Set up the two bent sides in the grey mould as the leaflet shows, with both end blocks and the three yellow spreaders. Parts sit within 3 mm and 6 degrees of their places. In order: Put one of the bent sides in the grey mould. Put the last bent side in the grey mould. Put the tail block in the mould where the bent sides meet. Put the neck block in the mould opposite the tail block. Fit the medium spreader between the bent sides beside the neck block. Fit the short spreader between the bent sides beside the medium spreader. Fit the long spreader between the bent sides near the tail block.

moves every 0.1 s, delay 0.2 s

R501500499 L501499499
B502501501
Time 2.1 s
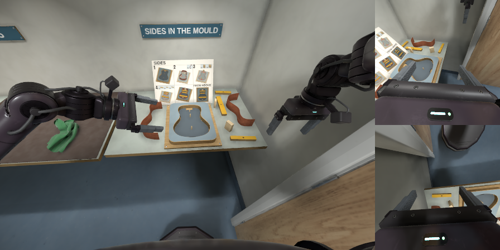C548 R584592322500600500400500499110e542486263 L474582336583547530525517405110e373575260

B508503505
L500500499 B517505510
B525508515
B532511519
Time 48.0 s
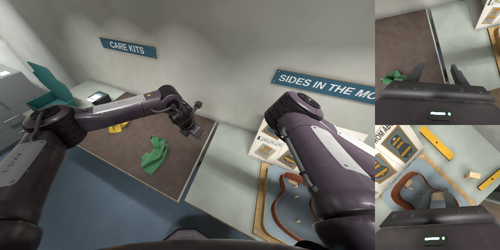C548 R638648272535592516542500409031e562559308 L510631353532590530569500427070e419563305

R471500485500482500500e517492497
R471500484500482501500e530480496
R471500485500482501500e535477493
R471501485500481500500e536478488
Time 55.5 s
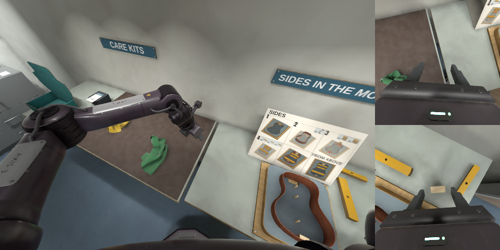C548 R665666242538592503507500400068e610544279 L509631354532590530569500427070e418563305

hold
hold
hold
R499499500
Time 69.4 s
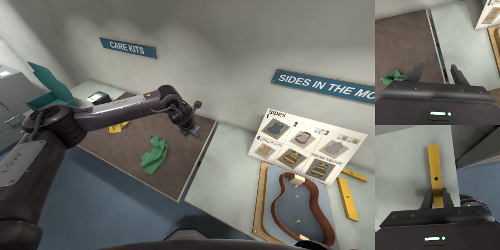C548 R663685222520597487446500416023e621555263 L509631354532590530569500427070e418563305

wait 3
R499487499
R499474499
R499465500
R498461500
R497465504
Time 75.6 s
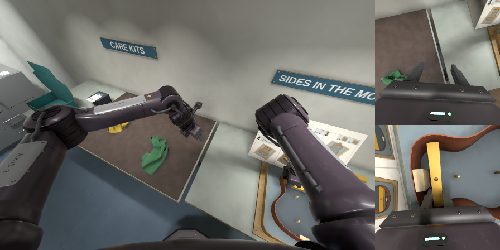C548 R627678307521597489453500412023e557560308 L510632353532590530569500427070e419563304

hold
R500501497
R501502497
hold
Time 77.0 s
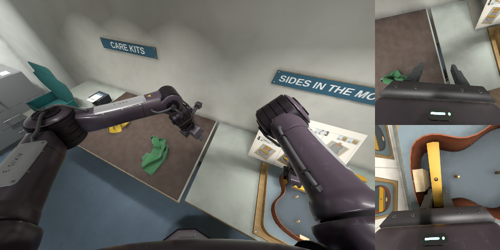C548 R627679307521597489453500412023e557560308 L510632353532590530569500427070e419563305

R499493498503499506500
R499494499503499506500
R499495499502500505500
R499496500502500504500
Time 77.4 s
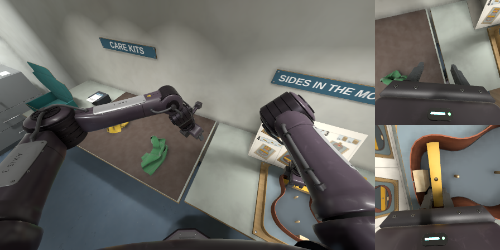C548 R626677307514599493454500411023e561558308 L510632353532590530569500427070e419563304

hold
hold
hold
hold
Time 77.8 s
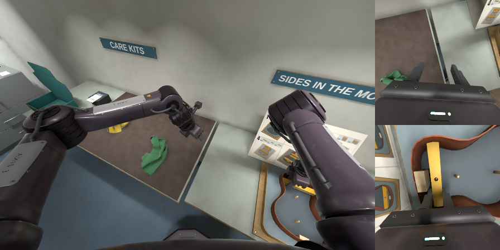C548 R626676307509599495454500411023e563557307 L510632353532590530569500427070e419563304

R499501498
R499504498
R499506498
R499506499
R499505499
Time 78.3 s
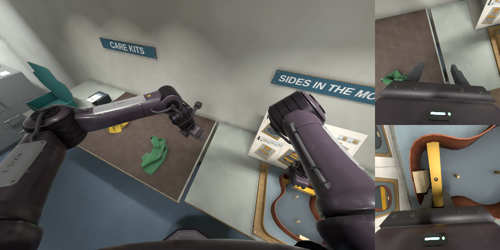C548 R626678307509599495454500411023e564558307 L510632353532590530569500427070e419563304

R499505499
R499504499
R499502499
hold
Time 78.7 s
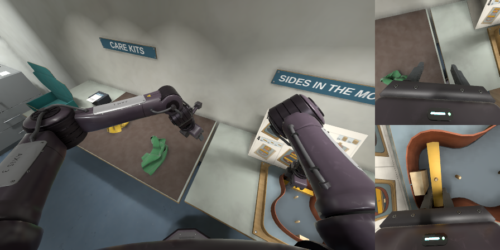C548 R626680307510599495454500411023e564560307 L510632353532590530569500427070e419563304

hold
R499500499500500501510
R499500499500500501508
hold
hold
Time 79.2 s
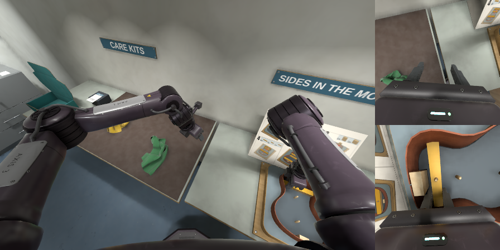C548 R626681307510599495454500411023e564561307 L510632353532590530569500427070e419563305

R499497499
R499486499
R499474499
R499466499
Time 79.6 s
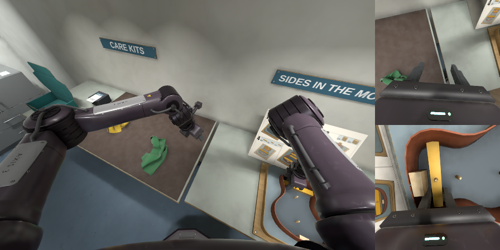C548 R626680307509599495454499411031e564559307 L510632353532590530569500427070e419563304

R500463497
R503466487500498500500
R508470475500495500500
R512472465501494500500
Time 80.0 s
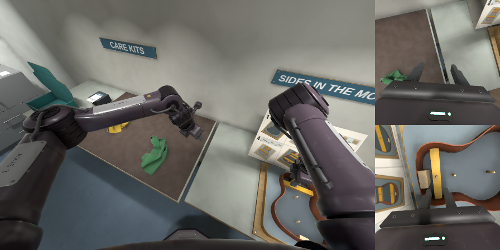C548 R626666306509599495454500411031e561549308 L510632353532590530569500427070e419563304

R514474458501493499500
R514479456500494499500
R513483459500495500500
R511487465501495500500
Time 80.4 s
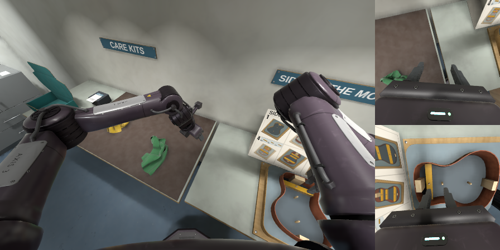C548 R632654290511599497463501407031e564546307 L510632353532590530569500427070e419563304

R509491470501496499500
R506495477
R504497484500499500500
R502498491
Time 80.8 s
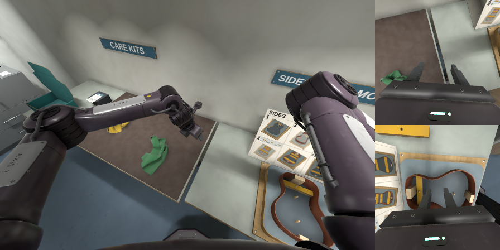C548 R636649276512599499469502405031e570546306 L510632353532590530569500427070e419563305

R500499496
hold
hold
hold
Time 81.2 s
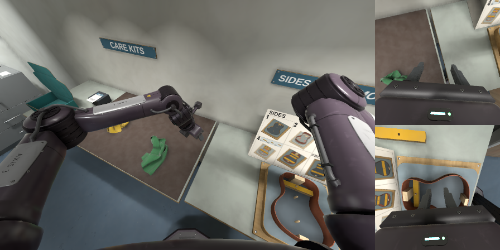C548 R637649273511599499470502405031e572546305 L509632353532590530569500427070e419563305

B502495500
B505486500
B509475501
B512466501
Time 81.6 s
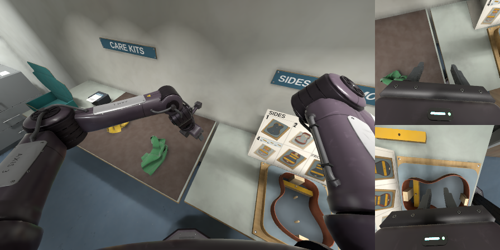C548 R638648274512599499469502405031e574546306 L510632354532590530569500427070e421563305

B514458500
B516452499
B518449500
B518448501
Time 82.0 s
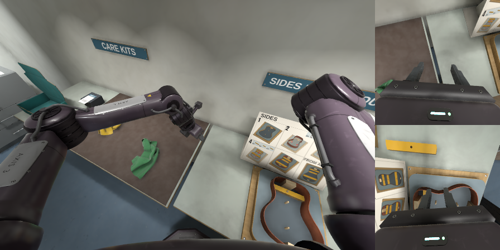C548 R637649273511599498469502405031e572546305 L510632354532590530569500427070e420563305

B518448501
B517451500
B516456500
B513462500
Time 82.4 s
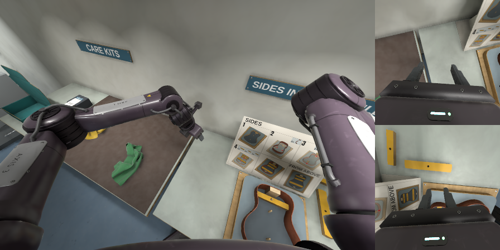C548 R637649273511599499469502405031e571546305 L509632353531590530569500427070e418563304

B510469500
B507479500
B504489500
hold
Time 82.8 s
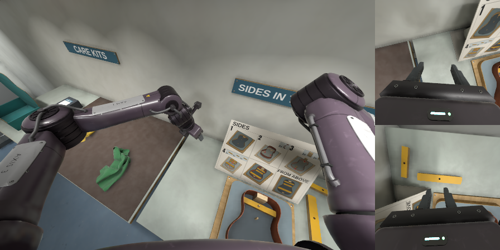C548 R636649273511599498470502405031e570546305 L508632353531590530569500427070e416563304

hold
hold
hold
hold
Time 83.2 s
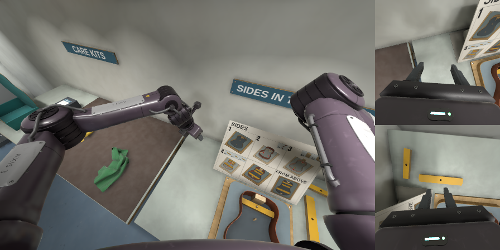C548 R637649273512599499469502405031e572546305 L509632353532590530569500428070e419563305

hold
hold
hold
hold
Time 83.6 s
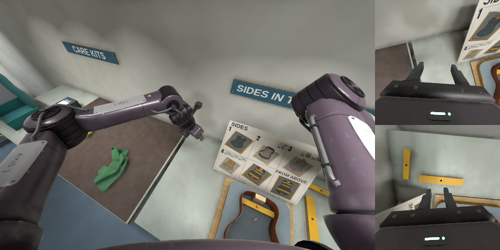C548 R637649273511599499469502405031e571546305 L509632353531590530569500427070e418563304

R508500505500502499500
R520502513499504498519
R531505520499506497500 L501500499
R538509524498508496500
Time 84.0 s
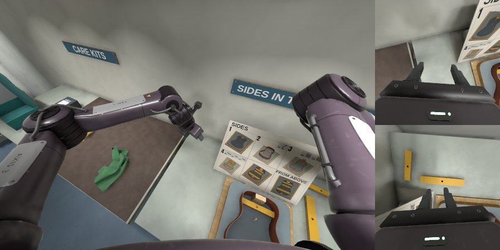C548 R642650276513599498467502406031e574547305 L510632353532590530569500427070e419563305

R540512526498509496500
R539514526498510495500
R536515524497510495500
R532517521497509495500
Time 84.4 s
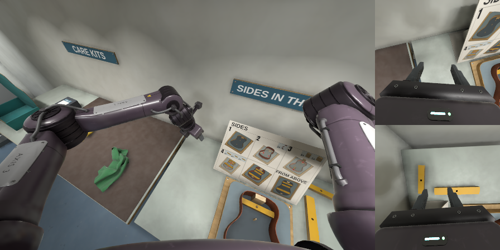C548 R659655287517598492454501411050e582551302 L510632353532590530569500427070e419563304

R525518516498508496500
R517518511499506497500
R508516505
R501513500500501499500
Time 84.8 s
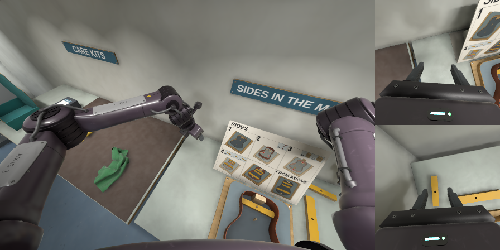C548 R671664294521597485444500417050e591558297 L509632353532590530569500427070e418563304

R498506499
hold
hold
hold
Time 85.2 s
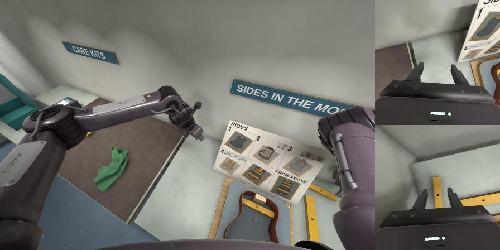C548 R671667295522596485443500418050e592561296 L509632353532590530569500427070e418563304

hold
hold
R499499498
hold
R499499498
R499499498
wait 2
R501508499
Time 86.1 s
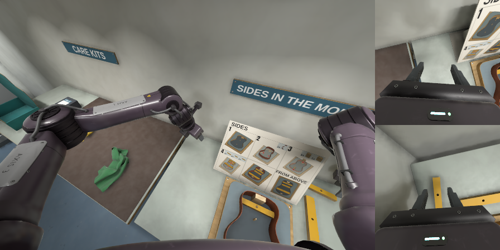C548 R672668295522596485443500418050e592561296 L509632353532590530569500427070e419563304

R502518500
R501524500
R500526500
R499524499e507523490
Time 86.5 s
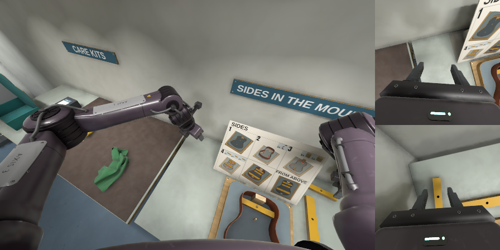C548 R672675295522596485443500418050e594566294 L510632353532590530569500427070e419563305

R498518499e505522492
R498513499e503518493
R498509499e504514494
R499504499e503508495
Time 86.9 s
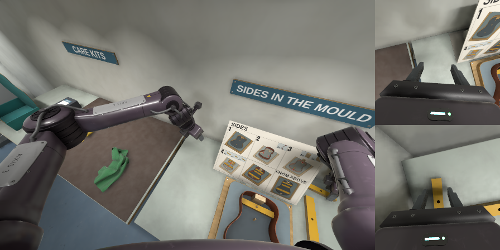C548 R672684295522596485443500418050e596574291 L509632353532590530569500427070e418563304

R499500499e503504498
hold
R498498499500500501460
R498498499500500500460
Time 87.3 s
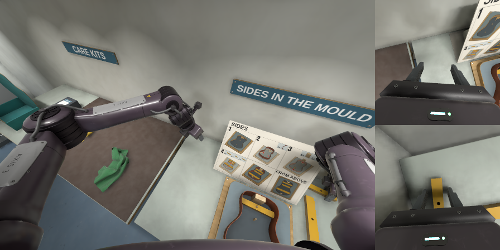C548 R672685295522597485443500418050e596576290 L509632353532590530569500427070e418563305

R499499498501500500460
hold
R499498499500500500463
hold
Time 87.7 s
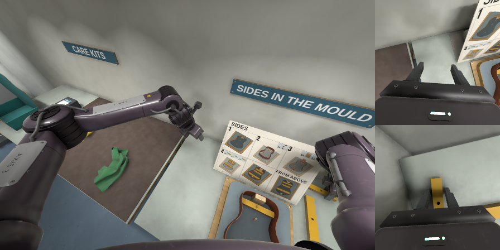C548 R673685295521597486443500418025e596576290 L509632353532590530569500427070e419563304

hold
hold
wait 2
R499486499
R498472499
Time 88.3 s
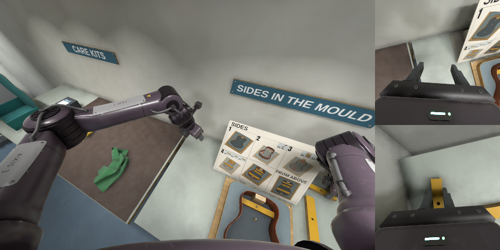C548 R672685295521597485443500418025e596576290 L509632353532590530569500427070e418563304

R498462499
R498458498500499500500
R495465494500495500500
R492476490500491500500
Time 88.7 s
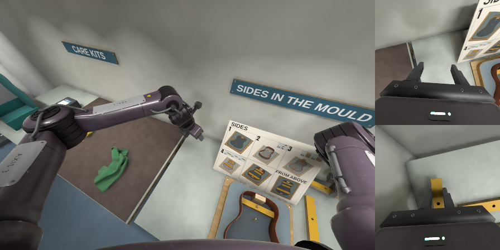C548 R672673295521597486443500418025e592566295 L509632353532590530569500427070e418563304

R489484485499486500500
R485488482499483500500
R483491480500482500500
R482493480500482500500
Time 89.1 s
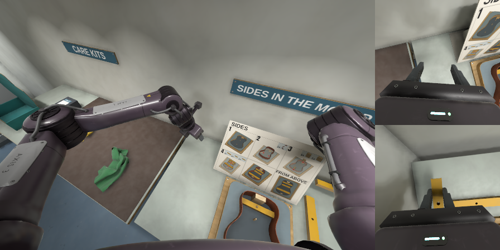C548 R669663291523597489458500409025e584562300 L509632353532590530569500427070e419563305

R482495480500482500500
R483495481500481500500
R483496482500481500500
R483496482500482500500
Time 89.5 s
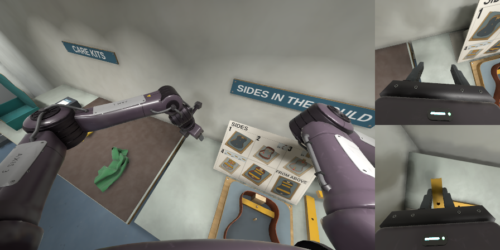C548 R661661283526597496484500401025e577564303 L510632353532590530569500427070e419563305

R482496483500482501500
R481497484500481501500
R481497485500481500500
R482497485500482500500
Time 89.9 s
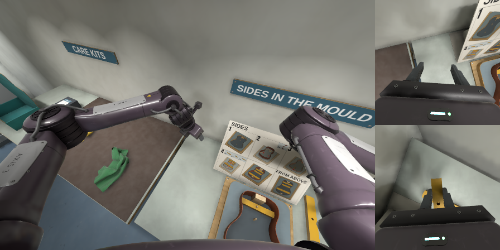C548 R654659276525597503513500401025e573567304 L510632353532590530569500427070e419563305

R481497486500482500500
R481498486500481500500
R480498487500481500500
R480498488500482500500e502500499
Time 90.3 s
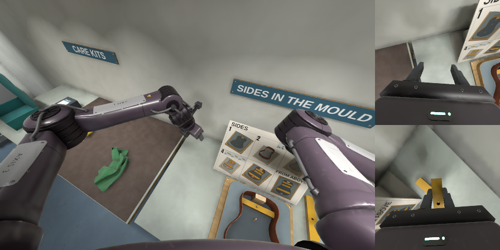C548 R646658270524597510540500408025e572570304 L510632353532590530569500427070e419563305

R480498490500482500500e507489500
R479498490500481500500e512480500
R479498491500481500500e514477499
R479498492500481501500e515477499
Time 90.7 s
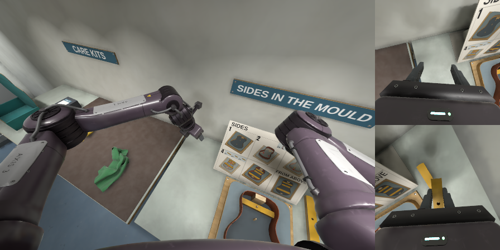C548 R637658266520597516564500423025e575566304 L510632353532590530569500427070e419563305

R478498493500481501500e515476498
R477498494500482500500e512477498
R477499495500482500500e509483498
R477499496499481500500e507485498
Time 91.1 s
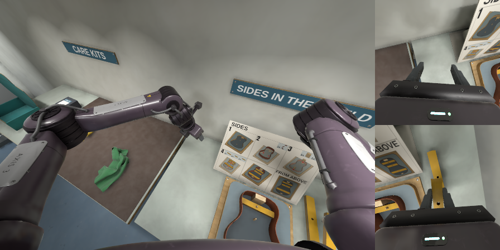C548 R628658263514597522583500444025e582557302 L510633353532590530569500427070e419563305

R477498497500481500500e507486497
R476499497500481500500e506488497
R476499498500481500500e501491499
R476499499500482500500e501491499
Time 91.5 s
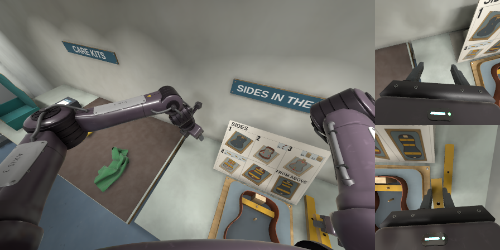C548 R618657262508597525595500470025e586551300 L510632353532590530569500427070e419563305

R476499500500482501500e500488499
R475499501500481501500e496492501
R475499502500481500500
R475499503500482500500
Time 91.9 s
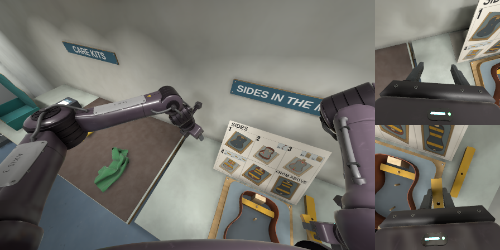C548 R608657263501597526600500497025e586547300 L510632354532590530569500427070e419563305

R474500503500482500500
R474500503500481500500
R475500504500481500500
R475500504500482500500
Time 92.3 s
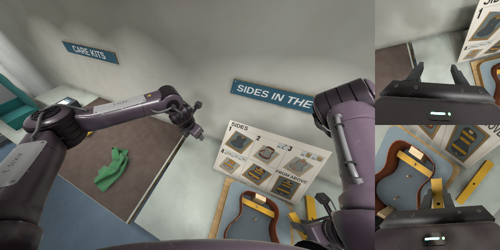C548 R597657265494597525597500526025e580547303 L510632353532590530569500427070e419563305

R474500504500482500500
R473500505500482500500
R473500506500482500500
R473501506500481500500e462500506
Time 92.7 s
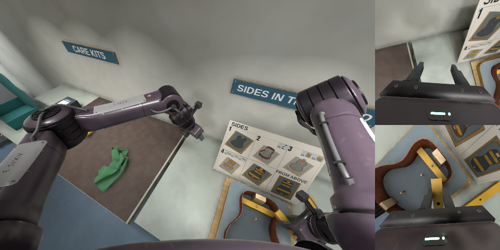C548 R586658268487597522586500552025e570547306 L510632353532590530569500427070e419563305

R473501507500481500500e460502504
R473502507500482500500
R475502506500484500500
R477503506500485500500
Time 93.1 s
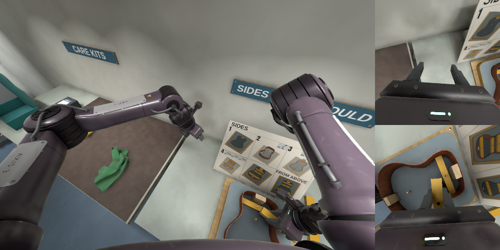C548 R574659271481597517567500574025e554547308 L510632353532590530569500427070e419563305

R481504505500487500500
R486506504500490500500
R492508501500494500500
R497509499
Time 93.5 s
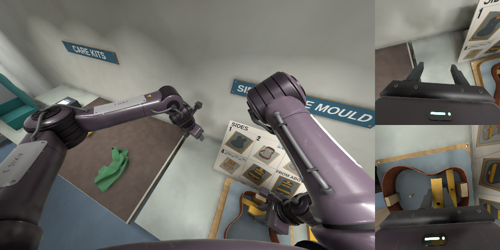C548 R566661274478597513550500587025e542546307 L510632353532590530569500427070e420563305

R500506499
hold
hold
hold
